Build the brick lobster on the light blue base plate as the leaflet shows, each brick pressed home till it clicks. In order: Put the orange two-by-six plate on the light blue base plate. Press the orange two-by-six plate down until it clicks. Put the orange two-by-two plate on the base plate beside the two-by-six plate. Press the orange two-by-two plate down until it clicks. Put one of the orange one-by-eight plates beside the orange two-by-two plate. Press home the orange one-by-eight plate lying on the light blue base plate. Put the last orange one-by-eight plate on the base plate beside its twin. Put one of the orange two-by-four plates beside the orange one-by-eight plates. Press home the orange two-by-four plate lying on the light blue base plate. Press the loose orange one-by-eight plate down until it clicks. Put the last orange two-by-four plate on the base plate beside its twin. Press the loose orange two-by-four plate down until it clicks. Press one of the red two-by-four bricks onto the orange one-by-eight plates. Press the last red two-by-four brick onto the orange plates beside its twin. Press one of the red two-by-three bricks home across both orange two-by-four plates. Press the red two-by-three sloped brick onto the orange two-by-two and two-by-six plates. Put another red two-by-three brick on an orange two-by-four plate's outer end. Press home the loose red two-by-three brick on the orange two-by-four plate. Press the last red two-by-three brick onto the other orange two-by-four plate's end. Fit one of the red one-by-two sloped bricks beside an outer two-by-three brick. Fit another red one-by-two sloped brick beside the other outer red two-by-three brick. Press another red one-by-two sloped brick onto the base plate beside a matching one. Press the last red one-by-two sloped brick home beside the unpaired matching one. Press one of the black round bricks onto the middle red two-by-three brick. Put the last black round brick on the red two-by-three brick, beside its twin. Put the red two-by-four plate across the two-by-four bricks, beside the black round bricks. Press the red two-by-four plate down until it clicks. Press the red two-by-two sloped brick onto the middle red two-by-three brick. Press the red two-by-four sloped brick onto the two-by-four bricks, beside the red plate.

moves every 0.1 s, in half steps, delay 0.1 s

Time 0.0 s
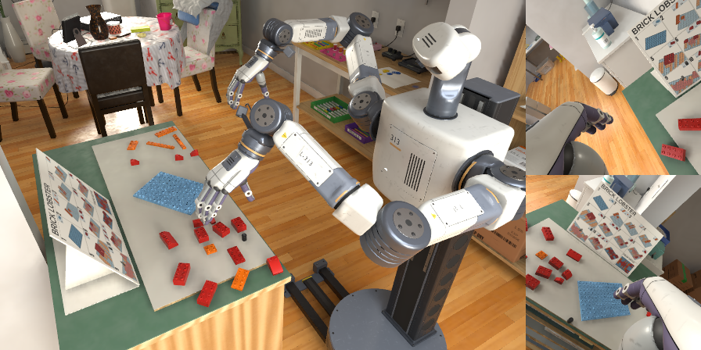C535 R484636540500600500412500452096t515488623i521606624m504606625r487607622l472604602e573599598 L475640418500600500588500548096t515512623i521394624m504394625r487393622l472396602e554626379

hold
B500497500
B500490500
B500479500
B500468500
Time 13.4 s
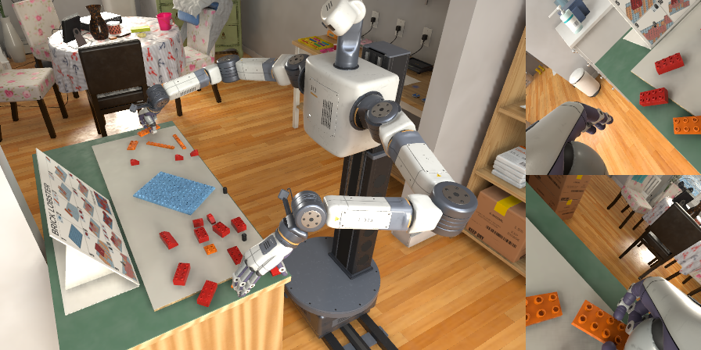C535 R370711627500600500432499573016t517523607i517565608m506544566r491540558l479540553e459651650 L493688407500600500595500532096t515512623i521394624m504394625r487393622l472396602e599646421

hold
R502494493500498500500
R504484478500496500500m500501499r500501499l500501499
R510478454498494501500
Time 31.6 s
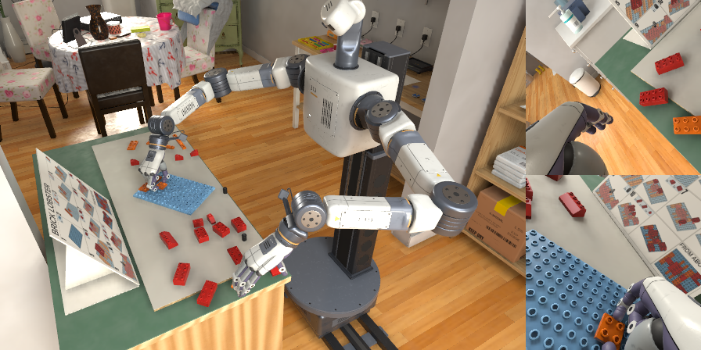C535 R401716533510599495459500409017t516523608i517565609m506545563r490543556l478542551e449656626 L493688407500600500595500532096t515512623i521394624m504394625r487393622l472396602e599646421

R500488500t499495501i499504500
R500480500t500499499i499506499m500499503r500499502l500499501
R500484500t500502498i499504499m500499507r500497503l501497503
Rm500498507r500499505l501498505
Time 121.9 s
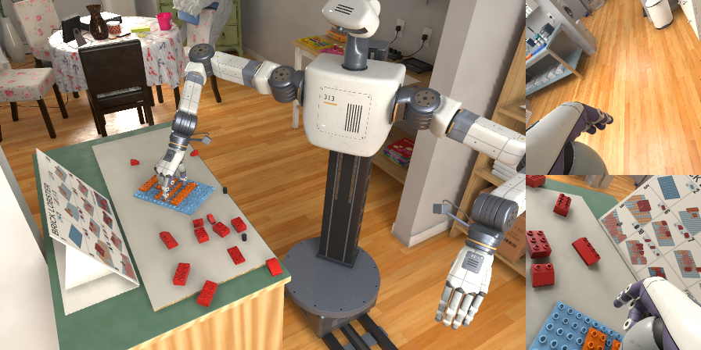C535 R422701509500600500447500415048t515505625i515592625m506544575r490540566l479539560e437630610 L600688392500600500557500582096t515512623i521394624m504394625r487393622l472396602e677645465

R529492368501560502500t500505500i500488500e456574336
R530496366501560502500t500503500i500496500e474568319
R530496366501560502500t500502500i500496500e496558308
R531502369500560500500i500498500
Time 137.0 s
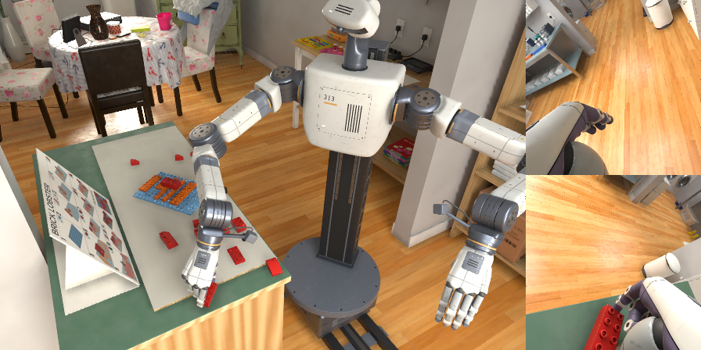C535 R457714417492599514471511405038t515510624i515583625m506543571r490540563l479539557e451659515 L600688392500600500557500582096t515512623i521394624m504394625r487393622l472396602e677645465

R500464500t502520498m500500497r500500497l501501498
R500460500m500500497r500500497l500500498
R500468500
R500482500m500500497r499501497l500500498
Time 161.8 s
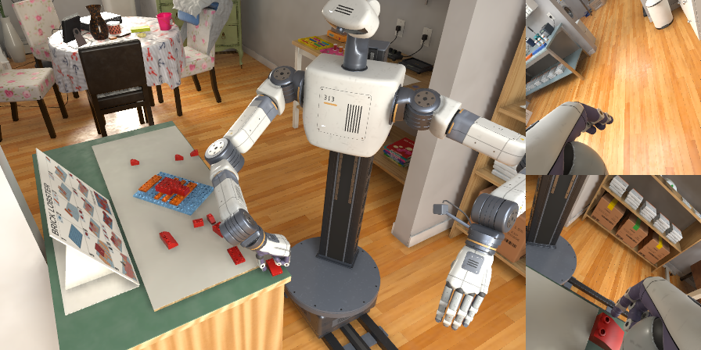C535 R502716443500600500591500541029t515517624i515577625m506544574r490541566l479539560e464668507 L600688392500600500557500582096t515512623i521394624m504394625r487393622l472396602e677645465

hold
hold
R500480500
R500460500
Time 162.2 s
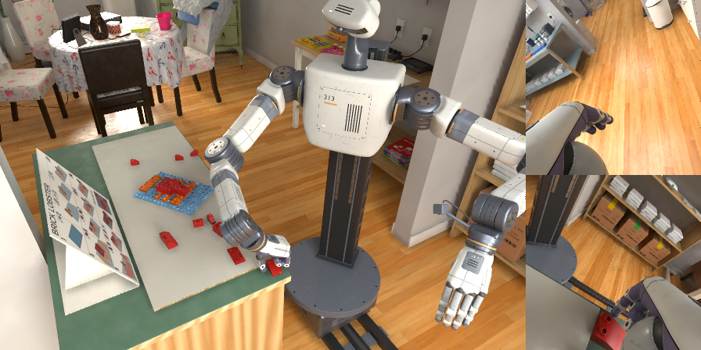C535 R502715443500600500591500541029t515517624i515577625m506544574r490541566l479539560e464667507 L600689391500600500557500582096t515512623i521394624m504394625r487393622l472396602e677645465

R500454500
R500464500
R500480500
hold
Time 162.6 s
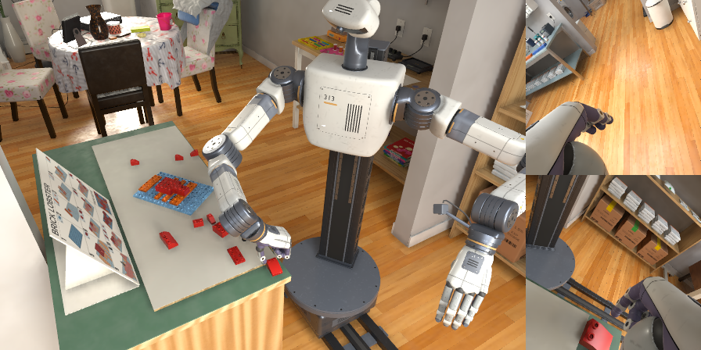C535 R502708443500600500591500542029t515517624i515577625m506544574r490541566l479539560e463665507 L600688392500600500557500582096t515512623i521394624m504394625r487393622l472396602e677645465

hold
hold
R500520500
R500540500
R500546500
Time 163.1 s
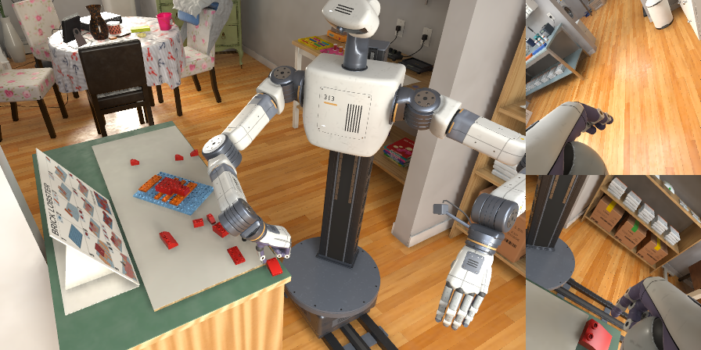C535 R502709443500600500591500542029t515517624i515577625m506544574r490541566l479539560e463665507 L600688392500600500557500582096t515512623i521394624m504394625r487393622l472396602e677645465

R499536498
R500520500
R500508500500498500500
hold
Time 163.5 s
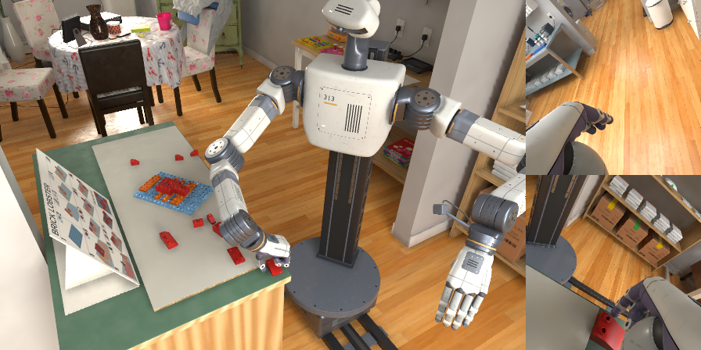C535 R502716443500600500591500541029t515517624i515577625m506544574r490541566l479539560e464668507 L600689391500600500557500582096t515512623i521394624m504394625r487393622l472396602e677645465

hold
R500480500
R500460500
R500454500
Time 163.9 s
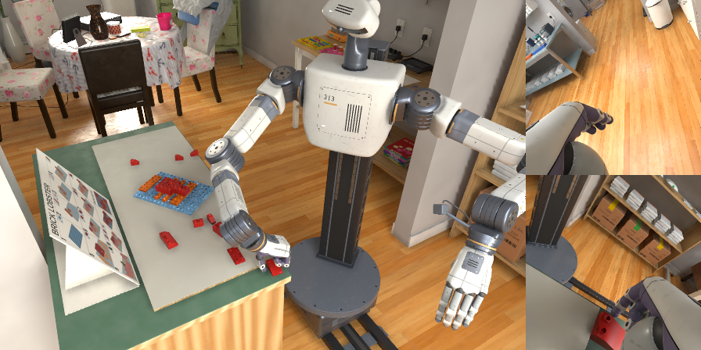C535 R502715443500600500591500542029t515517624i515577625m506544574r490541566l479539560e464667507 L600689391500600500557500582096t515512623i521394624m504394625r487393622l472396602e677645465

R502464499
R500478500
hold
hold
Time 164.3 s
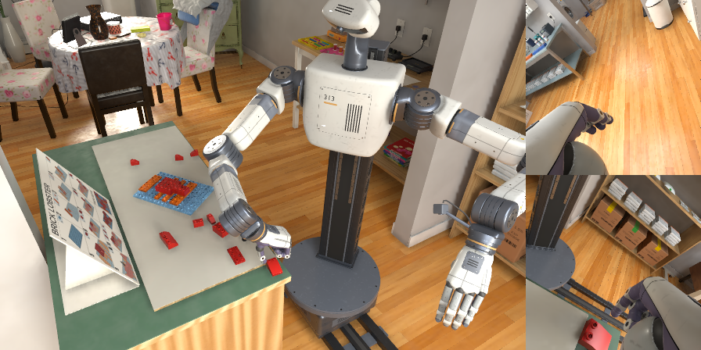C535 R502707443500600500591500542029t515517624i515577625m506544574r490541566l479539560e463665506 L600688392500600500557500582096t515512623i521394624m504394625r487393622l472396602e677645465

hold
R500520500
R500540500
R500544500
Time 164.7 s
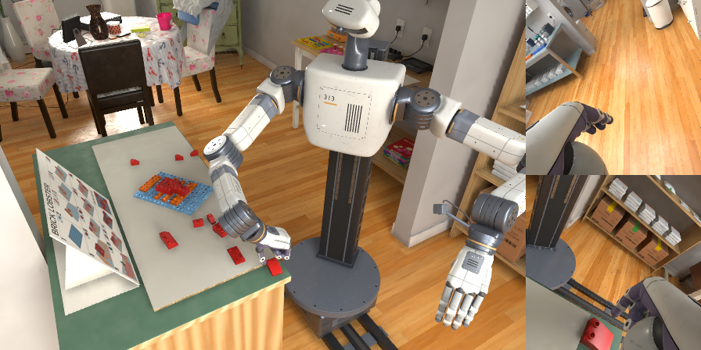C535 R502710443500600500591500542029t515517624i515577625m506544574r490541566l479539560e464665507 L600688392500600500557500582096t515512623i521394624m504394625r487393622l472396602e677645465

R500536500
R502520499
hold
R500500500
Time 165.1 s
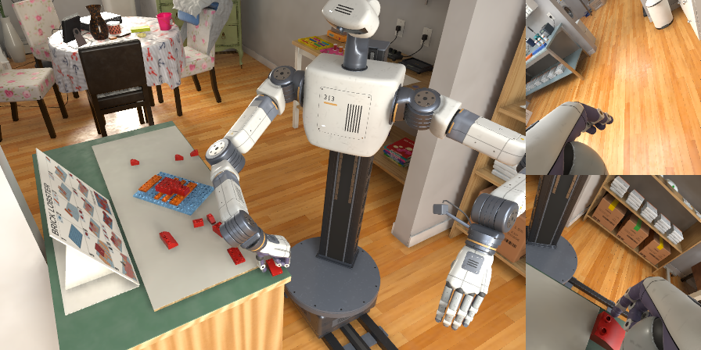C535 R502716443500600500591500542029t515517624i515577625m506544574r490541566l479539560e465668507 L600688392500600500557500582096t515512623i521394624m504394625r487393622l472396602e677645465

hold
R498498501e494492500
R500480500
R500460500
R500456500
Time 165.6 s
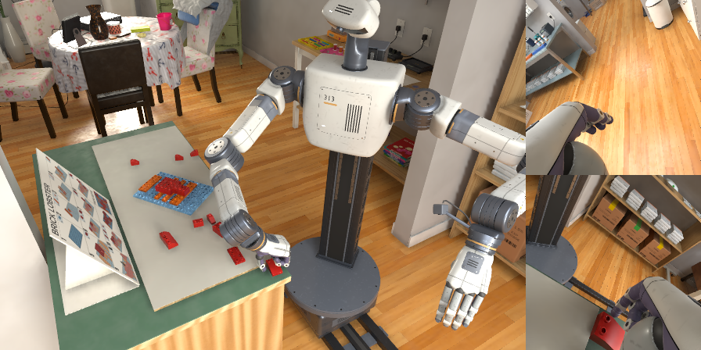C535 R502715443500600500591500542029t515517624i515577625m506544574r490541566l479539560e464667507 L600689392500600500557500582096t515512623i521394624m504394625r487393622l472396602e677645465

R500464500
R500480500
hold
hold
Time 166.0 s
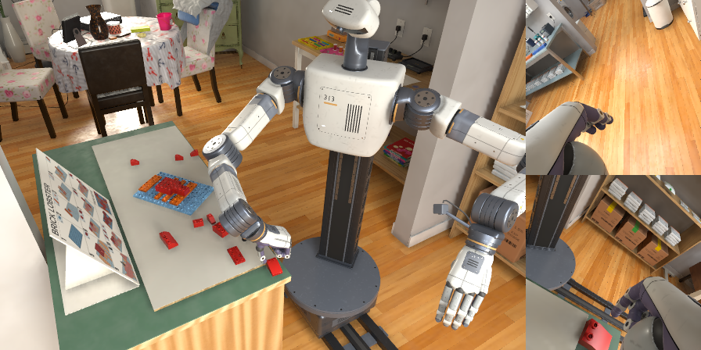C535 R502707443500600500591500542029t515517624i515577625m506544574r490541566l479539560e463664506 L600688392500600500557500582096t515512623i521394624m504394625r487393622l472396602e677645465

hold
R500520500
R500540500
R500546500
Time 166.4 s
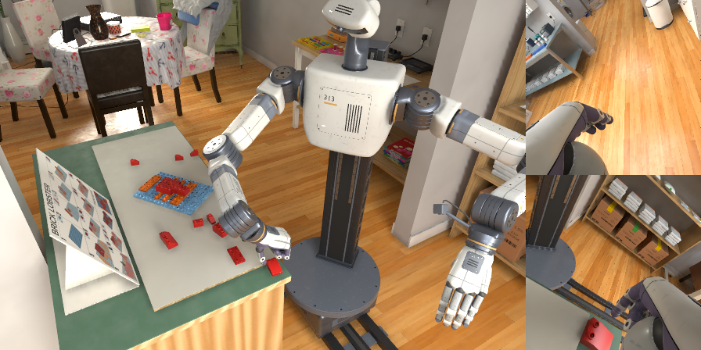C535 R502710443500600500591500542029t515517624i515577625m506544574r490541566l479539560e463665507 L600688392500600500557500582096t515512623i521394624m504394625r487393622l472396602e677645465

R500536500
R502520499
hold
R500502500
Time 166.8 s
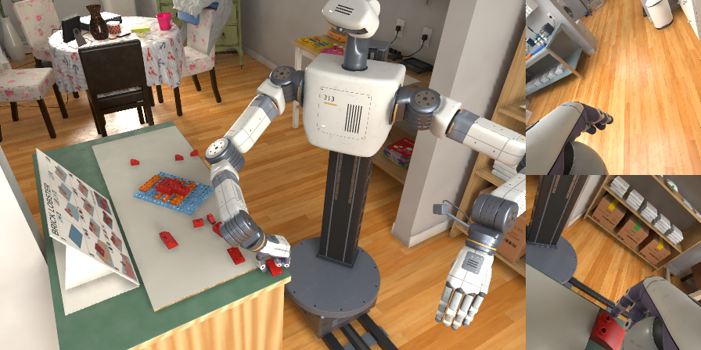C535 R502716442500600500591500542029t515517624i515577625m506544574r490541566l479539560e465668507 L600688392500600500557500582096t515512623i521394624m504394625r487393622l472396602e677645465

hold
hold
hold
R500478500
R500460500
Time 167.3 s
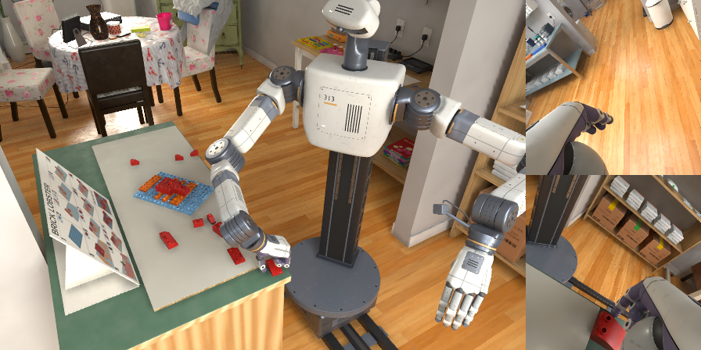C535 R502716443500600500591500542029t515517624i515577625m506544574r490541566l479539560e465668507 L600689392500600500557500582096t515512623i521394624m504394625r487393622l472396602e677645465

R500456500
R500464500
R500478500
hold
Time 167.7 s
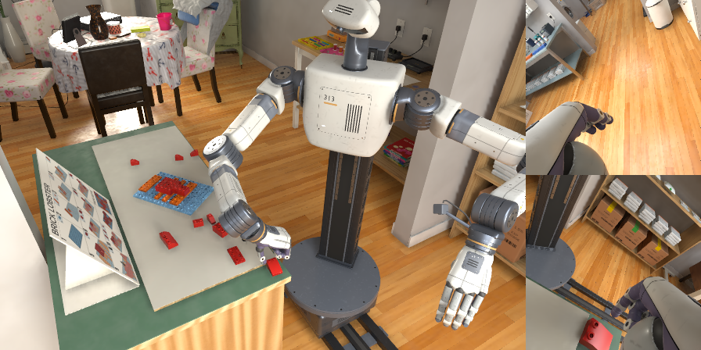C535 R502708442500600500591500542029t515517624i515577625m506544574r490541566l479539560e463665507 L600688392500600500557500582096t515512623i521394624m504394625r487393622l472396602e677645465

R500500500
hold
R500504500
R500520500
R500538500
R500542500e503510503
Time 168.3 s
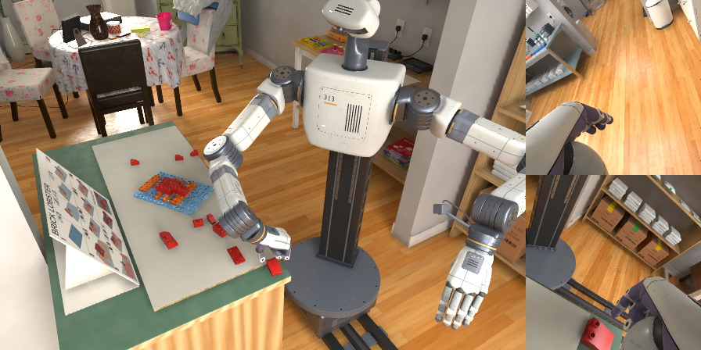C535 R502710443500600500591500542029t515517624i515577625m506544574r490541566l479539560e464665507 L600688392500600500557500582096t515512623i521394624m504394625r487393622l472396602e677645465

R500536500500502500500
R500520500
hold
hold
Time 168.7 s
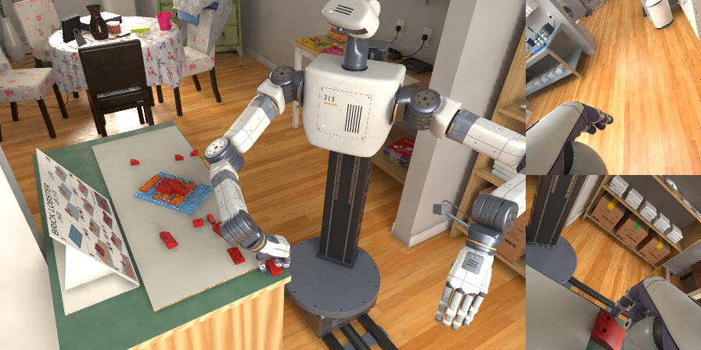C535 R502716443500600500591500541029t515517624i515577625m506544574r490541566l479539560e464668507 L600689392500600500557500582096t515512623i521394624m504394625r487393622l472396602e677645465

hold
R500480500
R500460500
R500456500
R498464501
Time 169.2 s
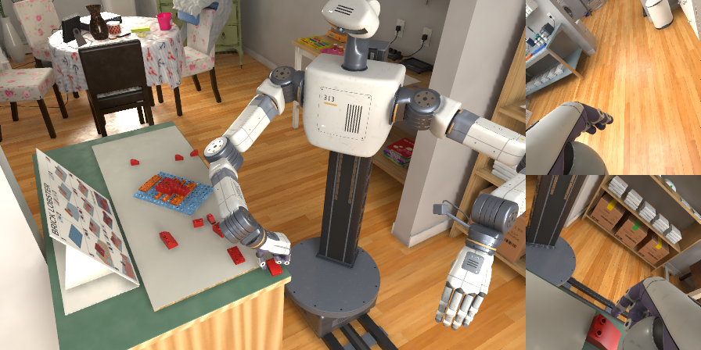C535 R502712443500600500591500541029t515517624i515577625m506544574r490541566l479539560e464666507 L600689391500600500557500582096t515512623i521394624m504394625r487393622l472396602e677645465

R499480498
R499492498
hold
hold
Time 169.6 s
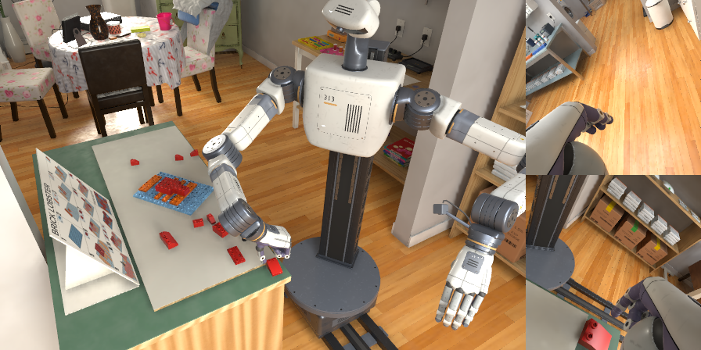C535 R502707442500600500591500541029t515517624i515577625m506544574r490541566l479539560e463664507 L600688392500600500557500582096t515512623i521394624m504394625r487393622l472396602e677645465

R501520502
R500540500
R500546500
R500536500
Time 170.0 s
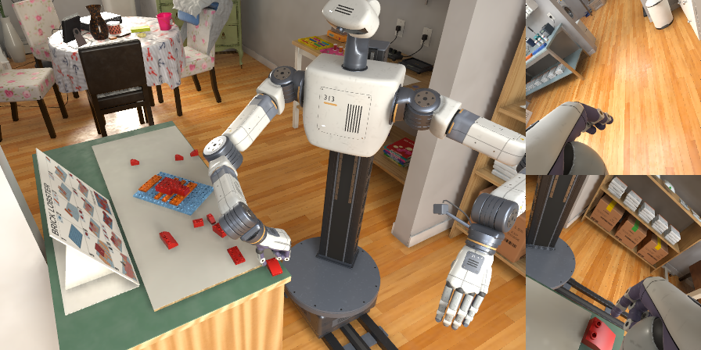C535 R502711443500600500591500541029t515517624i515577625m506544574r490541566l479539560e464666507 L600688392500600500557500582096t515512623i521394624m504394625r487393622l472396602e677645465

R500520500
R500508500
hold
hold
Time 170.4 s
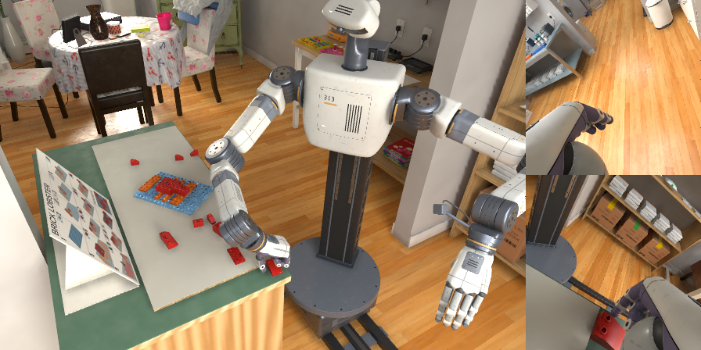C535 R502716442500600500591500541029t515517624i515577625m506544574r490541566l479539560e465668507 L600688392500600500557500582096t515512623i521394624m504394625r487393622l472396602e677645465

R500480500
R500460500
R500454500
R500464500
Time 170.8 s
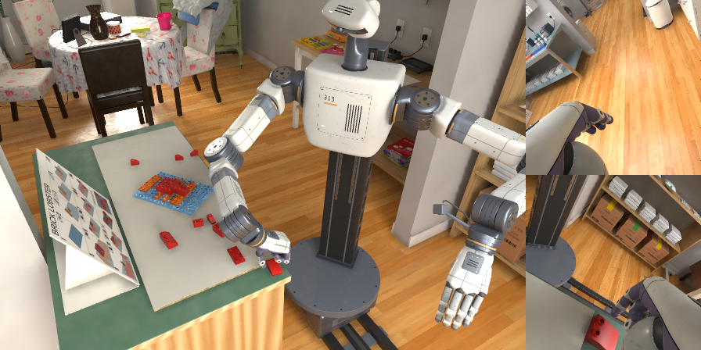C535 R502711442500600500591500541029t515517624i515577625m506544574r490541566l479539560e464667507 L600688392500600500557500582096t515512623i521394624m504394625r487393622l472396602e677645465

R500478500
hold
hold
hold
R500520500e500500500
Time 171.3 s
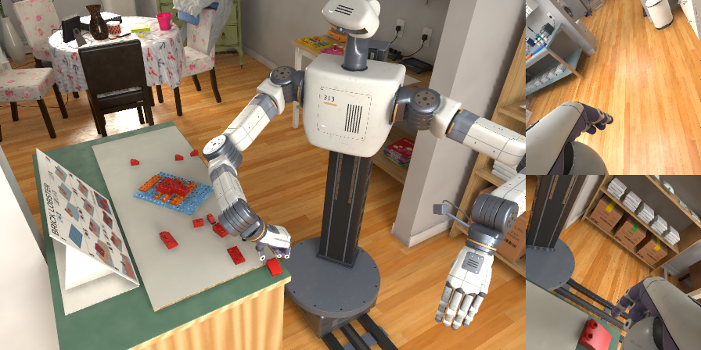C535 R502707442500600500591500541029t515517624i515577625m506544574r490541566l479539560e463665507 L600689392500600500557500582096t515512623i521394624m504394625r487393622l472396602e677645465

R500540500
R500544500
R500538500
R500520500
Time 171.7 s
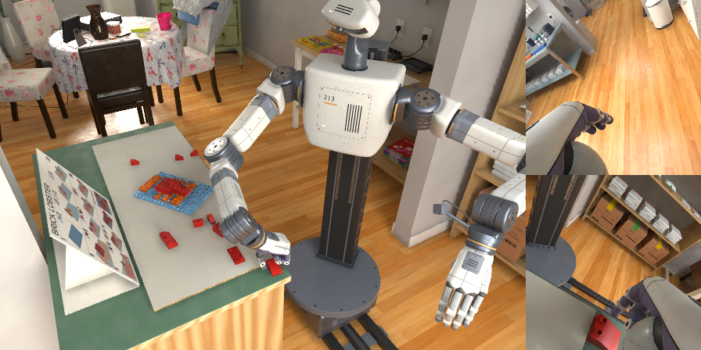C535 R502715442500600500591500541029t515517624i515577625m506544574r490541566l479539560e464667507 L600689391500600500557500582096t515512623i521394624m504394625r487393622l472396602e677645465

hold
hold
R500480500
R500460500
